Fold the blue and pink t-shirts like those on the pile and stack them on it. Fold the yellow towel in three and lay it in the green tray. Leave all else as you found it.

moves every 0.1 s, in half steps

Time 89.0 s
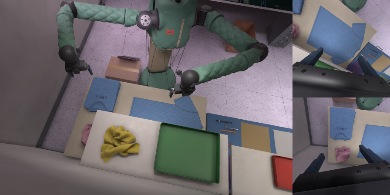C568 R406727377500600500599500514110e374700497 L563726344500600500599500515110e676686402

R503496504 L503498504
B500500495
B500500481
B500500464
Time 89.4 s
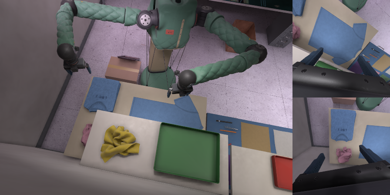C568 R401727382500600501599500511110e374700501 L557726344500600500599500511110e673686399

R497498507 B500500448
B500500438
B500500432
B500500434
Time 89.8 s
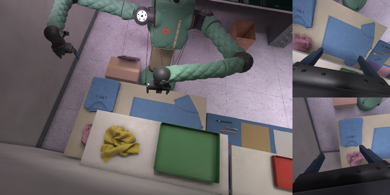C568 R376727414501600500600500493110e372699534 L523726349500600500600500493110e649686383

B500500442
B500500455
B500500472
hold
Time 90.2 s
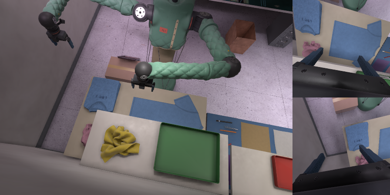C568 R365727435500600500598500482110e374700558 L504726354500600500598500482110e630686373

hold
hold
hold
hold
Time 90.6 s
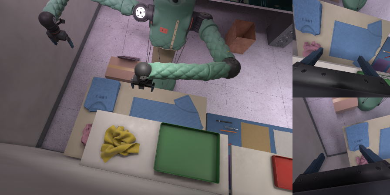C568 R365727435500600500598500482110e374700559 L504726354500600500598500482110e629686373

hold
hold
hold
hold
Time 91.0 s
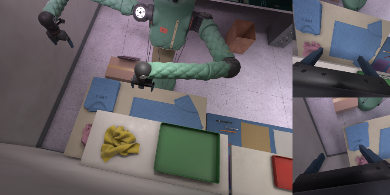C568 R365727435500600500598500482110e374700559 L504726354500600500598500482110e629686373

hold
R518506499500504500460 L519506505500496500460
R533518494500510500460 L538518508500490500460
R555532488500518500460 L561532510500482500460
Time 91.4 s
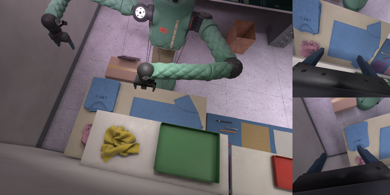C568 R369730434500600500597500478087e374700558 L509729354500600500599500487093e633687373

R568540482500522500460 L575542511500478500460
R575544479500522500474 L581548512500478500468
R573546479500524500500 L579550513500476500500
R572550479498524500500 L577552513500476500500e564524507
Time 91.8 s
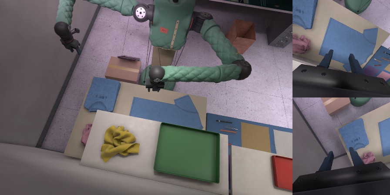C568 R384740429500600501592500461050e372704555 L525739357500600500600500504051e648692374

R572552479498524500500 L576552515500476500500
R572550479500524500500 L576550515500476500500
R572550479500524500500 L576552515500476500500
R573554477500524500500 L576556515500474500500
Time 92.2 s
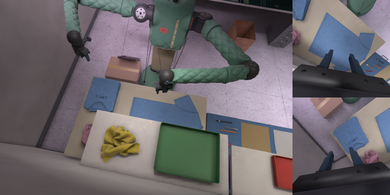C568 R398751424500600500584500446050e369712548 L540751359500600500598500521051e664697377

R573556477500526500500 L574558518500474500500
R571556477500526500500 L572554516500476500500e556528517
R570556480500526500500 L570556518502476500500e552526517
R571556477500526500500 L568558519500474500500
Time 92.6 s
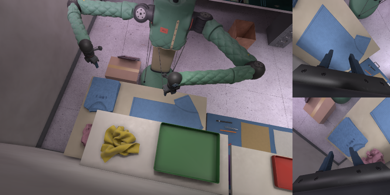C568 R413764419500600501572501431050e367727537 L554763362500600500592500539051e678702381

R571558477498524500500 L568560519500474500500
R569558476498524500500 L564558517500476500500
R569558478500526500500 L564560519500474500500
R567558476500526500500 L560560520500474500500
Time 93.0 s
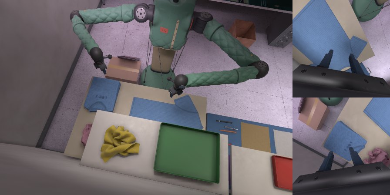C568 R427776414500600500559500419050e368744524 L567776366500600500583500555051e690709387

R569560476500526500500 L559562522500474500500e543528523
R567562476500524500500e521582431 L557562523500476500500
R565562476500524500500e523576435 L554562521500476500500
R563560477498524500500e526576441 L552562521500476500500
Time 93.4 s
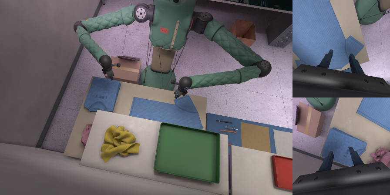C568 R440789409500600501543501410050e371759512 L578789370500600500573500569051e700714392

R565564476498524500500e526564441 L551564524500476500500
R565564475500522500500e522548441 L551566524500478500500
R561562475500520500500 L549562522500480500500
R561566475500520500500 L547568524500480500500
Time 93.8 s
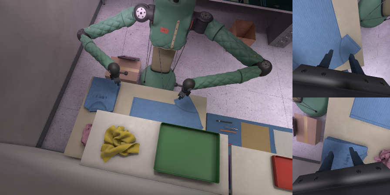C568 R453803403500600501529501404050e376770502 L588803374500600500561500579051e708721398

R561566475500520500500 L545566523500480500500
R560566473498520500500 L543566525500480500500
R558568474498520500500 L543568525500480500500
R556568474498520500500 L543570525500480500500
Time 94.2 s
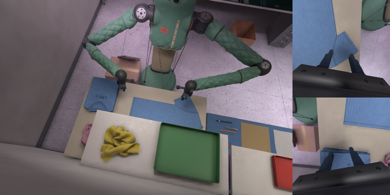C568 R464818397500600500514501401050e383783493 L597818379500600500549500587051e715729404

R557566476500520500500 L541568525500480500500e522532523
R557568476500520500500 L539570526500480500500e518528519
R552568475500520500500 L535568524498480500500
R552570473498520500500 L533570527498480500500
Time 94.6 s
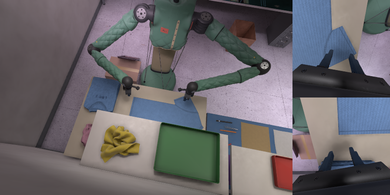C568 R476832392500600501500501400050e392796485 L604833384500600500536500593051e720735410

R552570473498520500500 L533570527500480500500
R552572473498520498500 L531572529500480500500
R548568475500518498500 L527568528500480500500e504528510
R539558481500516500500 L520556523500484500500
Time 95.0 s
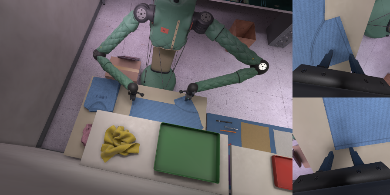C568 R486847386500600501486501401050e402806480 L611848389500600500522500598051e723742414

R526542485498512500500 L513538516500488500500
R513520494 L508520511
R504504499
R500498502500500500500 L499498504
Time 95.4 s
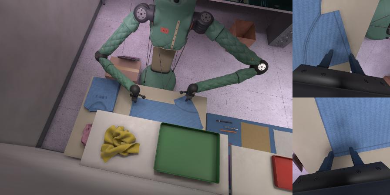C568 R489852384500600500482500402050e406810479 L612852390500600500518500598051e724744415

R498498502
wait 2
R498496502 L498496502
R497494505 L496494503
hold
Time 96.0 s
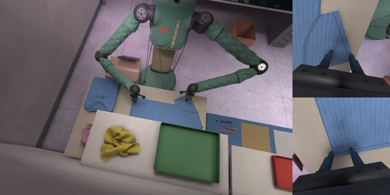C568 R489851384500600500482500402050e406810478 L612852391500600500518500598051e724744415

hold
hold
R498506500 L500506502
R500514500e512514500 L500514502
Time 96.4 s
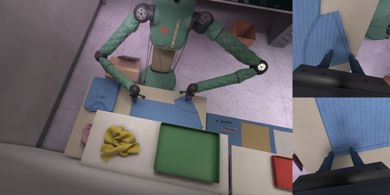C568 R488852384500600500482500402050e406810479 L612853391500600500518500598051e724744415

R500520500 L500518502
R500520500 L500518500
R498520498 L500518500
R498518498 L498516500
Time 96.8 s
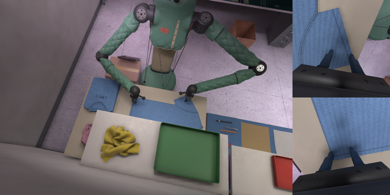C568 R489857384500600501482501402050e407812480 L612857390500600500518500598051e723746415

R498510500 L498510502
hold
hold
hold
R498502502500500500490 L498502502500500500490
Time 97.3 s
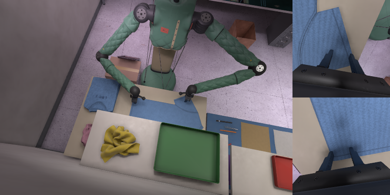C568 R489857384500600500482500402050e407812480 L612857390500600500518500598051e722747414

R498502502500500500490 L498502502500500500490
R498502502500500500490 L498502502500500500490
R498502502500500500490 L500502502500500500490
R499502504502500500490 L500502502500500500490
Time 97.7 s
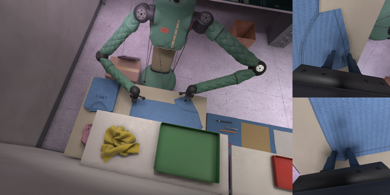C568 R489857384500600499482499402030e407812480 L612858390500600500518500598031e722747414

R499502504502500500490 L500502502500500500490
R501502504502500500490 L499502504500500500490
R500502502500500500490 L499502504498500500490
R500502502500500500490 L499502504500500500490
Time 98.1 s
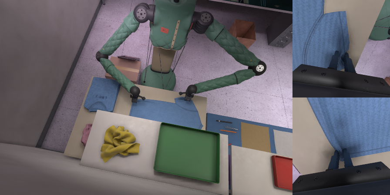C568 R489857383500600500482500402011e407812480 L612858390500600500518500598012e723747415

R499502504500500500493 L500502502500500498491
R499502504502500500494 L500502502500500498494
hold
R498502502500500500500
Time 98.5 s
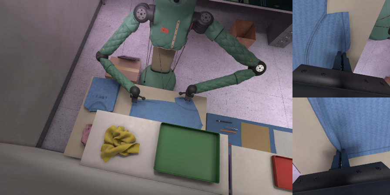C568 R489857384500600500482500402004e407812479 L612858390500600500518500598004e722747414

hold
hold
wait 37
R500492512 L500492512
R502484522 L502484522
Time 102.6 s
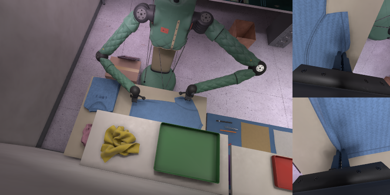C568 R489857385500600500482500402004e407812480 L612857391500600500518500598004e723747415

R507480539 L507480539
R509482553 L509482553e515492514
R511488563 L511486565
R509494565 L509492565
